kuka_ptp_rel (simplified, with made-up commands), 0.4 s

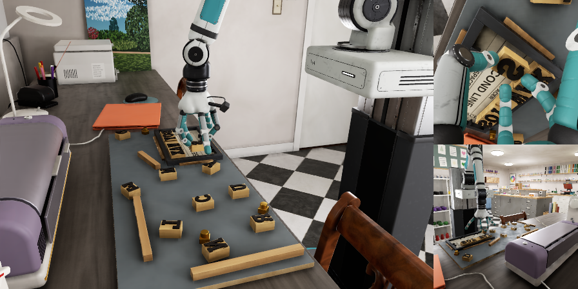R joints 12 40 119 0 21 0, 490 -88 68, 0 0 -100, 98 -20 0, 41, tips 0 -28 147, 109 -35 133, 17 25 147, -16 22 146, -105 -34 135. Torso joints 762. Base. Camera 622 858 436, -18 -91 -37, -98 19 1

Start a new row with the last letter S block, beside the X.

PTP_REL {A1 -0.34, A2 2.81, A3 -0.78, A4 -0.63, A5 -2.03, A6 0.59}
GRIP(38.6)
SET_thumb({thumb_x 0.0, thumb_y -1.3, thumb_z 0.8})
SET_middle({middle_x 1.5, middle_y 2.4, middle_z 1.0})
